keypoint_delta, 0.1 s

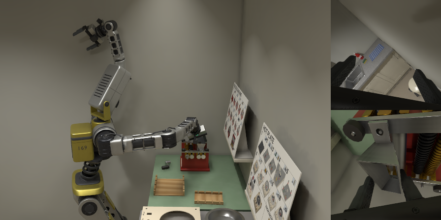R 208 785 1941, 32 76 56, -93 36 4, 47. L -488 182 2007, -87 42 25, 49 75 45, 110. Base. Camera 1806, 0 29 96, 100 1 0

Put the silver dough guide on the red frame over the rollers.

R499500501492503501510495501 L500500500 B500500500
